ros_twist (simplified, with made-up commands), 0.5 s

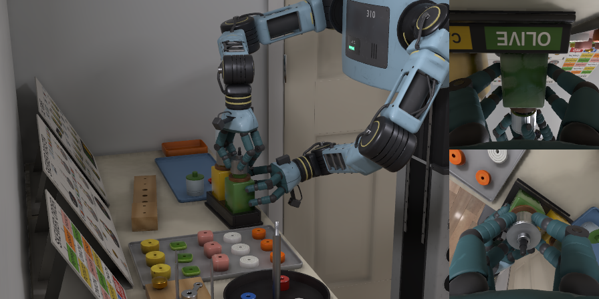R 457 22 969, 0 0 -100, 57 -82 0, 17, tips 20 -17 129, 19 17 130, -19 17 130, -19 -18 130. L 439 23 895, 97 2 -23, -2 100 0, 49, tips 18 32 131, 19 -33 131, -19 -33 131, -19 32 131. Base. Camera 1055 1568 1521, -33 -90 -30, -94 35 -2

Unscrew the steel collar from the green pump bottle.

right_twist: {linear: {x: 0.000, y: 0.000, z: 0.001}, angular: {x: 0.01, y: 0.00, z: 2.01}}
right_gripper: {position: 0.002}
right_thumb: {thumb_x: 0.000, thumb_y: 0.000, thumb_z: 0.000}
right_index: {index_x: 0.000, index_y: 0.000, index_z: 0.002}
right_middle: {middle_x: 0.000, middle_y: 0.000, middle_z: 0.000}
right_ring: {ring_x: 0.000, ring_y: 0.000, ring_z: 0.000}
left_twist: {linear: {x: 0.000, y: 0.000, z: 0.000}, angular: {x: 0.00, y: 0.00, z: 0.00}}
left_gripper: {position: 0.034}
left_thumb: {thumb_x: 0.000, thumb_y: 0.000, thumb_z: 0.000}
left_index: {index_x: 0.000, index_y: 0.000, index_z: 0.000}
left_middle: {middle_x: 0.000, middle_y: 0.000, middle_z: 0.000}
left_ring: {ring_x: 0.000, ring_y: 0.000, ring_z: 0.000}
cmd_vel: {linear: {x: 0.000, y: 0.000}, angular: {z: 0.000}}
